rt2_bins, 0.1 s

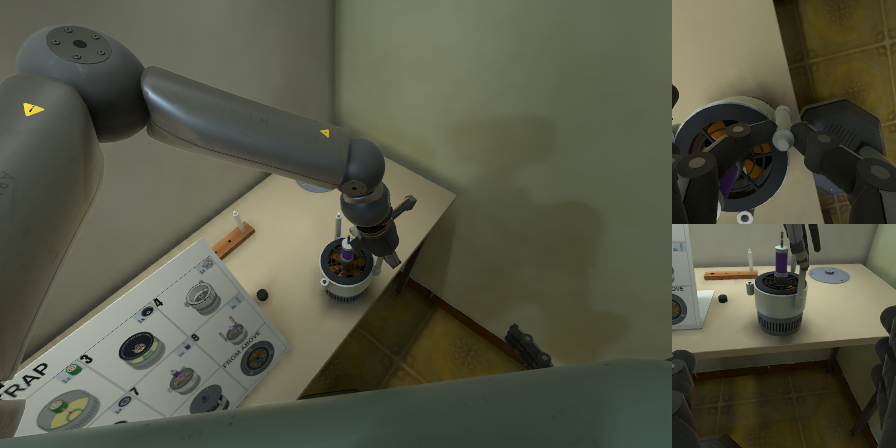R 178 -278 227, 80 55 -23, 58 -81 11, 126, tips 0 -75 145, 23 74 147, 0 74 147, -23 74 147. L 435 -148 202, 15 -27 -95, -90 -44 -2, 6, tips 0 13 143, 23 -79 145, 0 -11 145, -23 -85 142. Base. Camera 119 -9 777, 57 -6 -82, -11 -99 0

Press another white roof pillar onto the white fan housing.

0 128 128 128 128 128 128 0 128 128 128 128 128 128 128 128 128 128 128 128 128 128 133 128 128 128 255 128 128 128 128 128 128 128 128 128 128 128 128 128 128 128
